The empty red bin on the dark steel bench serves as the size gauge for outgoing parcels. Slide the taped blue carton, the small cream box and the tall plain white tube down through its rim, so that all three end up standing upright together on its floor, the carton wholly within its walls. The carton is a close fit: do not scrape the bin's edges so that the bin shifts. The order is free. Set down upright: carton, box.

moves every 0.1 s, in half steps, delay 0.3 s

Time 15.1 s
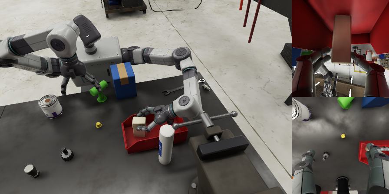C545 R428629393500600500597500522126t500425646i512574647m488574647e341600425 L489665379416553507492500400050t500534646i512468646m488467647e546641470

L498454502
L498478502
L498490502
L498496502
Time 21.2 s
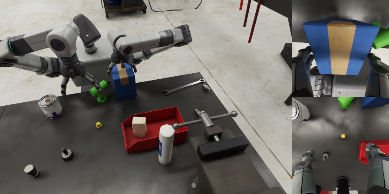C545 R428629394500600500597500522126t500425646i512574647m488574647e341600425 L461654458495598520403500475126t500575645i512429646m488430646e545618491

Lt500499502i500506502m500506502
Lt500490504i500512503m500512503
Lt500482505i500517504m500517504
Li500516503m500516503
Lt500481502i500517502m500517502
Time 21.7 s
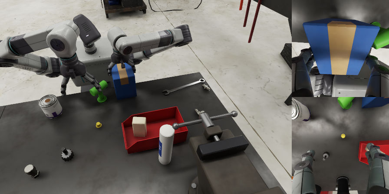C545 R428629394500600500597500522126t500425646i512574647m488574647e341600425 L462654458495598520403500475117t500567646i512433646m488433647e545618491

Lt500482502
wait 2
L498480502
L500460502
L508432498500496500500
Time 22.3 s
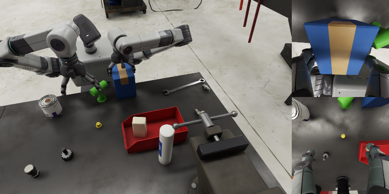C545 R428629394500600500597500522126t500425646i512574647m488574647e341600425 L462654458495598520403500475113t500565647i512435647m488435647e545618491

L520412495500490500500
L547412488500480500500e503498514
L569432483500474500500e513512521
L581448478500470500500e510500546
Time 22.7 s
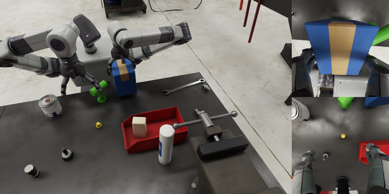C545 R428629393500600500597500522126t500425646i512574647m488574647e341600425 L464641457494598520404500472113t500565647i512435647m488435647e543615493

L583464478500468498500e499476574
L587472478500466498500e490468586
L587478478498466498500e485472573
L587484472498464498500e486480551
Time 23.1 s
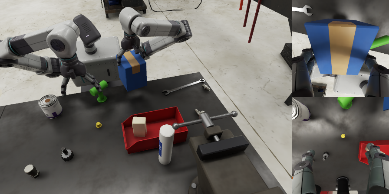C545 R428629393500600500597500522126t500425646i512574647m488574647e341600425 L481631452489598518413500452113t500565647i512435647m488435647e545614504

L584486466500462498500e487482529
L572486459500464498500e486482509
L564486455500464498500e478474499
L552486448500464498500e477470487
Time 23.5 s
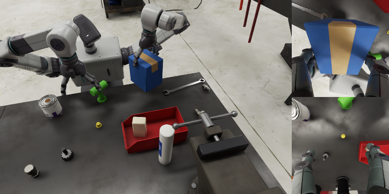C545 R428629394500600500597500522126t500425646i512574647m488574647e341600425 L500628446485598515429499430113t500565647i512435647m488435647e543610516

L547484442498464498500
L537486436498466498500
L529486431500464498500
L519486423500464498500
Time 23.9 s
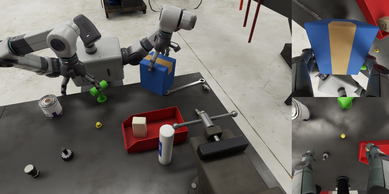C545 R428629394500600500597500522126t500425646i512574647m488574647e341600425 L513625435481598510450500413113t500565647i512435647m488435647e539605515

L510486418498464498500e475484431
L502484414498464500500
L496486408498464500500
L492488406498464498500
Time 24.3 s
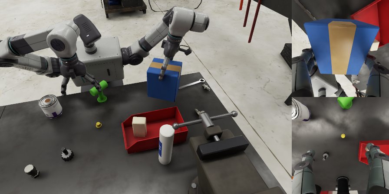C545 R428629393500600500597500522126t500425646i512574647m488574647e341600425 L518623418480598506475500403113t500565647i512435647m488435647e534601503

L492490406498464498500e470512405
L492494420498470500500e490534407
L495500440500478500500e500546420
L496500452498480500500e503550426
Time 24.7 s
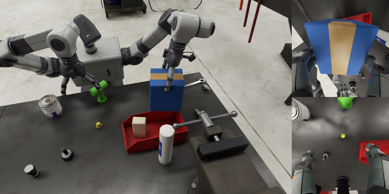C545 R427629394500600500597500522126t500425646i512574647m488574647e341600425 L518622397480598499502500400113t500565647i512435647m488435647e527599486

L496504460498482500500e503552432
L495512468500486500500e498544448
L495516478500490500500
L494508492
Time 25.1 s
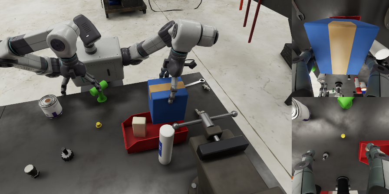C545 R428629394500600500597500522126t500425646i512574647m488574647e341600425 L518623384480598496518500402113t500565647i512435647m488435647e528609471

hold
hold
hold
L498508502
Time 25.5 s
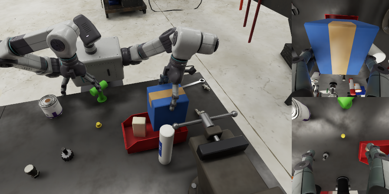C545 R428629393500600500597500522126t500425646i512574647m488574647e341600425 L517626381480598495523500403113t500565647i512435647m488435647e528612469

L496522502
L496532504
L498536504
L498538504
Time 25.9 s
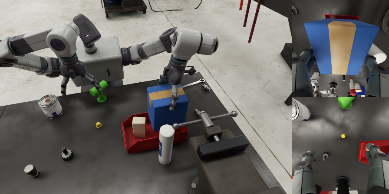C545 R428629393500600500597500522126t500425646i512574647m488574647e341600425 L517629381480598495522500403113t500565647i512435647m488435647e530613470

L496538504
L496538502
L498540502e514524497
L498538504500502500500
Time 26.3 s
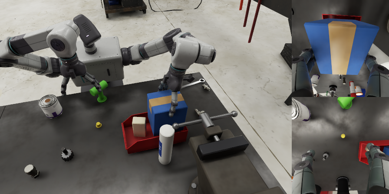C545 R428629394500600500597500522126t500425646i512574647m488574647e341600425 L517638381480598495522500403113t500565647i512435647m488435647e534616473

L498536504
L496530504
L496524504
L496516502
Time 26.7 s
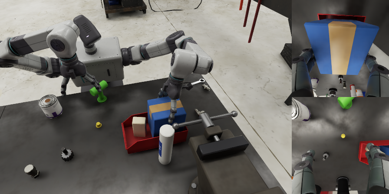C545 R428629393500600500597500522126t500425646i512574647m488574647e341600425 L517648381480598495522500402113t500565647i512435647m488435647e538620474

L498508502
L498502502
hold
hold
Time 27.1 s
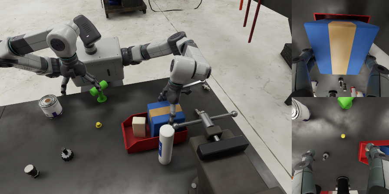C545 R428629394500600500597500522126t500425646i512574647m488574647e341600425 L517653381480598495522500402113t500566647i512435647m488435647e540621475

L498500502t500491502i500508502m500508502
Lt500501500i500500501m500500501
Li500499500m500499500
Lt500501500i500499500m500499500
Lt500501500i500499500m500499500
Lt500502500i500498500m500498500
Lt500506500i500492500m500492500
Lt500511497i500490498m500490498
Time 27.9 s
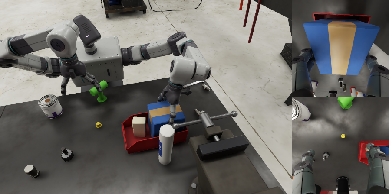C545 R428629393500600500597500522126t500425646i512574647m488574647e341600425 L517653381480598495522500402119t500568646i512433646m488433647e540621475

Li500493498m500493498
Lt500504498
hold
Lt500499500
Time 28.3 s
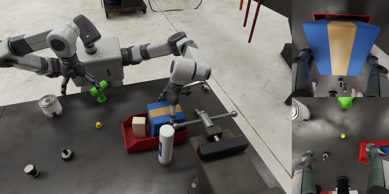C545 R428629394500600500597500522126t500425646i512574647m488574647e341600425 L517654381480598495522500402126t500577644i512424645m488424646e540621475

hold
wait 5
L498480504
L496460502
L494440502500506494500
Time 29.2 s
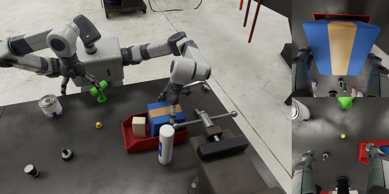C545 R428629394500600500597500522126t500425646i512574647m488574647e341600425 L517654381480598495522500402126t500579643i512422644m488422645e540621475

L492432500503514488500t500496503i500503502m500504502
L488444497503528478500t500490502i500509502m500510502
L486466495501542468500t500487502i500513502m500513502e454476464
L484476493500548462500i500511501m500512500e465492466
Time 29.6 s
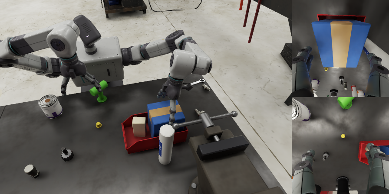C545 R428629394500600500597500522126t500425646i512574647m488574647e341600425 L517643381483599497517500401126t500578644i512422645m488423645e534616472

L484480495496546462500t500493500i500511500m500511500e483508471
L484482497492548462500t500493500i500511500m500511500e491502486
L488482497490548462500t500494500i500511500m500511500e494490502
L486478497486548463500t500494500i500511500m500510500e497484514
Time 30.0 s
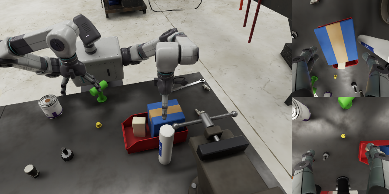C545 R427629393500600500597500522126t500425646i512574647m488574647e341600425 L515637379509600498483499401109t500564646i512437647m488439647e528613467

L486480499483546467500t500493500i500504500m500504500e507488522
L486484499481548467500t500492500i500504500m500503500
L486482499477548469500t500496500i500500499m500500499
L488482499473546473500t500499500i500505500m500505500
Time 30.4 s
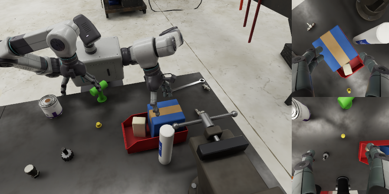C545 R427629394500600500597500522126t500425646i512574647m488574647e341600425 L513634378531593481449500414089t500556646i512450647m488450647e529611471

L490482500473548475500t500501499i500502500m500501500
L492484500471548477500t500498499i500501500m500501500e544528542
L492484500469548481500t500492500i500505500m500505500e550540544
L492484498469546485500t500497500i500499500m500499500e548544544
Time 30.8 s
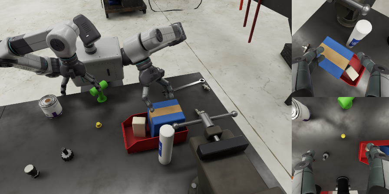C545 R427629394500600500597500522126t500425646i512574647m488574647e341600425 L511630377538579452422500438083t500553646i512453647m488453647e536611482

L492484498469542487500i500499500e544546544
L492488500474532493500e535542534
L494492502484522495500m500499500
L496494500492512498500
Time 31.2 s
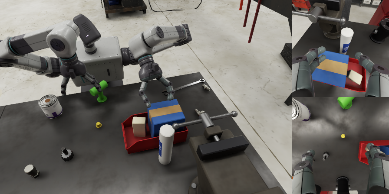C545 R428629394500600500597500522126t500425646i512574647m488574647e341600425 L509627375526559424405500468078t500548646i512453647m488453647e546620493

L496494502496504500500
L496496502
hold
hold
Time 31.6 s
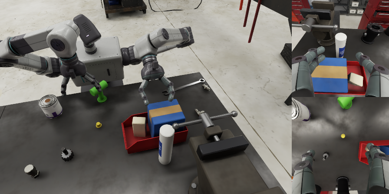C545 R428629393500600500597500522126t500425646i512574647m488574647e341600425 L509626375519553417402500478079t500549646i512453647m488452647e549624496

hold
hold
L498496502
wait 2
L503506486
L505518470
L508528456
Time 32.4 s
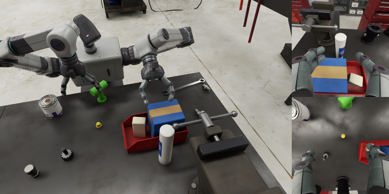C545 R428629394500600500597500522126t500425646i512574647m488574647e341600425 L509626375519553417403500478079t500549646i512453647m488452647e549624496

L508532448
L510532446e490506460
L510530448500500500500e490508458
L510528452e490506462
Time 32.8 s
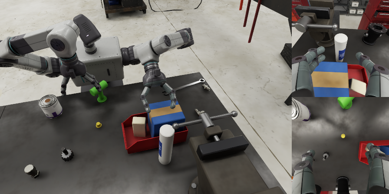C545 R428629393500600500597500522126t500425646i512574647m488574647e341600425 L511632365519553417403500478079t500549646i512453647m488452647e548624492

L508524456t500497500i500503500m500503500e490504465
L506524462t500495500i500505500m500505500
L503520468i500505500m500505500
L505516472t500497500m500504500
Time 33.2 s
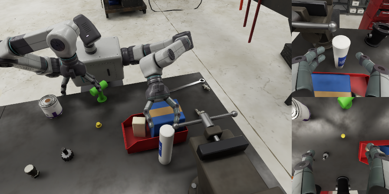C545 R428629394500600500597500522126t500425646i512574647m488574647e341600425 L514639354519553417403500478078t500548646i512453647m488453647e546625484

L505512478t500498500
L501504488t500497500i500504500m500504500
Lt500499500i500501500m500501500
hold
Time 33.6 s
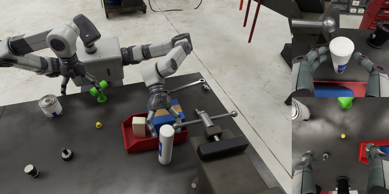C545 R428629393500600500597500522126t500425646i512574647m488574647e341600425 L515643347519553417403500478069t500544646i512458647m488458647e545625480

Lt500497500i500503500m500503500
Lt500492500i500508500m500508500
Lt500488500i500512500m500512500
Lt500498500i500502500m500502500
Lt500491498i500506499m500506499
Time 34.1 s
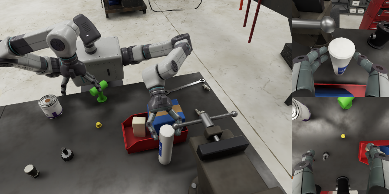C545 R428629394500600500597500522126t500425646i512574647m488574647e341600425 L515644347519553417403500478063t500541646i512461647m488461647e545625480

Lt500484496i500511498m500511498
Lt500478494i500516496m500517496
hold
Lt500478494i500518496m500519496
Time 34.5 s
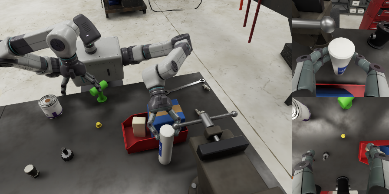C545 R428629393500600500597500522126t500425646i512574647m488574647e341600425 L515644347519553417402500478049t500534645i512468646m488467647e545625480

Li500517496m500518496
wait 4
L496494504
hold
hold
hold
L488488503
L478480503
L462478504
L452480508
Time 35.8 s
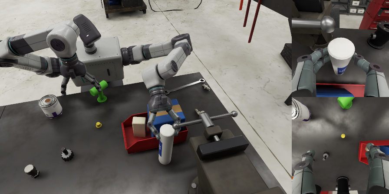C545 R428629393500600500597500522126t500425646i512574647m488574647e341600425 L515644347519553417403500478046t500533645i512469646m488469646e544625480

L450470508e481488477
L460454504
L476428503
L488408505500502500500
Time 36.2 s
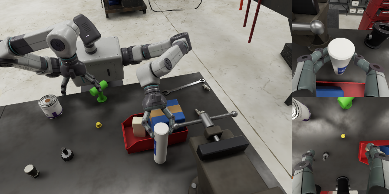C545 R428629394500600500597500522126t500425646i512574647m488574647e341600425 L507640348519553417403500478046t500533645i512469646m488469646e541622478

L481400519500512500500e486484495
L469414533500522500500e500498502
L456442546500534500500
L443466556498544500500
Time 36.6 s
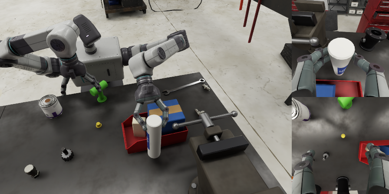C545 R428629393500600500597500522126t500425646i512574647m488574647e341600425 L503625348517553417402500479046t500533645i512469646m488469646e538617477

L441486557498546500500
L446496554500544500500
L456502540500536500500
L469502527500524500500
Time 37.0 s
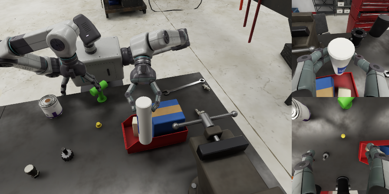C545 R428629394500600500597500522126t500425646i512574647m488574647e341600425 L492614358495553415400500506046t500533645i512469646m488469646e543620482

L481500515
hold
L498496504500502500500
L498496504
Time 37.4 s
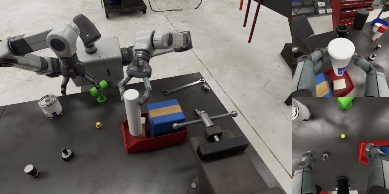C545 R428629393500600500597500522126t500425646i512574647m488574647e341600425 L484615366476553419404500529046t500533645i512469646m488469646e546624484

hold
hold
hold
hold
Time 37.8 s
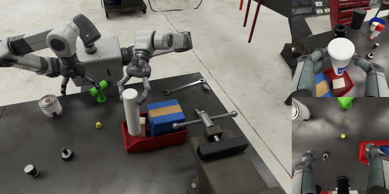C545 R428629393500600500597500522126t500425646i512574647m488574647e341600425 L484615366475553419405500530046t500533645i512469646m488469646e546624484

L496496502
hold
L496496502
hold
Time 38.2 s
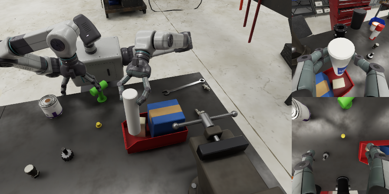C545 R428629394500600500597500522126t500425646i512574647m488574647e341600425 L484615366475553419405500530046t500533645i512469646m488469646e546624484

hold
L496508504e502512492
L496524504e506518494
L498542502e510520500
L498546502e510518502
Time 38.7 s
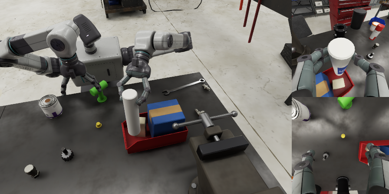C545 R428629394500600500597500522126t500425646i512574647m488574647e341600425 L483616366475553419405500530046t500533645i512469646m488469646e546625484

L496552504500498500500e510520502
L496552504e510522500
L496552502
L496550502
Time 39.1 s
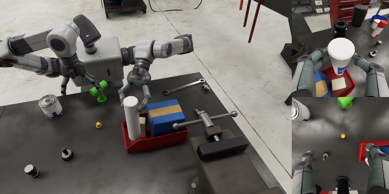C545 R428629394500600500597500522126t500425646i512574647m488574647e341600425 L483628366475553419404500529046t500533645i512469646m488469646e549629485

L496540504
L498528504
L498516502
L496510502
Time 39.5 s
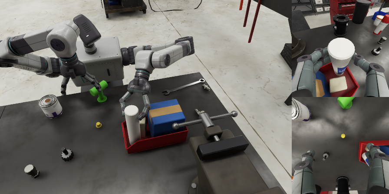C545 R428629393500600500597500522126t500425646i512574647m488574647e341600425 L483639366476553419404500529046t500533645i512469646m488469646e551633487

hold
L498496504
hold
L498496502
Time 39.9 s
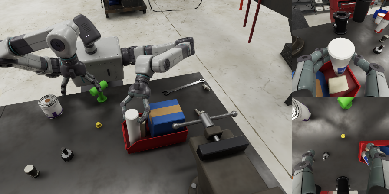C545 R428629393500600500597500522126t500425646i512574647m488574647e341600425 L483643366476553419404500529046t500533645i512469646m488469646e551633487

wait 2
L498498502t500489497i500509498m500509498
Lt500499500i500501500m500501500
Lt500501500i500499500m500499500
Lt500501500i500498500m500498500
Lt500501500i500498500m500498500
Lt500502500i500497500m500497500
Lt500508500i500492500m500492500
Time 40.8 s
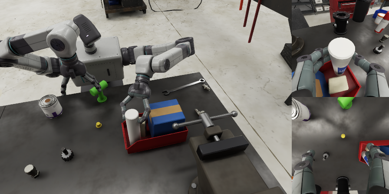C545 R428629394500600500597500522126t500425646i512574647m488574647e341600425 L483643366476553419404500529052t500535645i512467646m488467647e551634487

Lt500510500i500491500m500491500
Lt500506500
Li500496500
hold
hold
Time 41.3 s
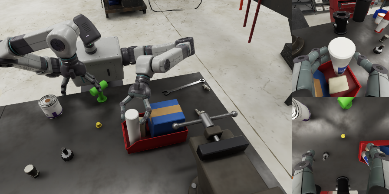C545 R428629394500600500597500522126t500425646i512574647m488574647e341600425 L483643366476553419404500529068t500544645i512459646m488458647e551634487

L496488502
L496476502
L496456504
L496438504e491486488
L498424504e487482483
